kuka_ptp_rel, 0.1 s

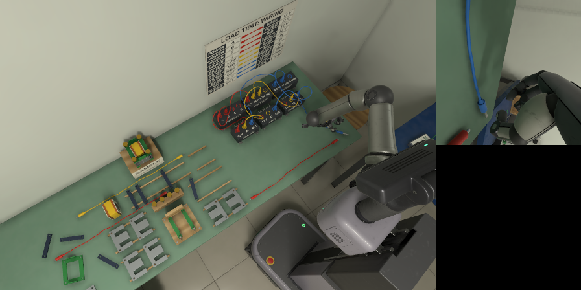R joints 115 48 12 103 78 85 -71, 306 -425 44, -69 -21 -69, 27 -96 2, 10, tips 15 24 90, 15 56 92, 5 37 62, -8 33 55. Torso joints 796. Base. Camera 224 442 1329, 28 -28 -92, -68 -73 1

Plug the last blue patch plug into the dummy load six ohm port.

PTP_REL {A1 -0.83, A2 0.39, A3 -0.42, A4 0.06, A5 -0.80, A6 -0.76, A7 0.72}
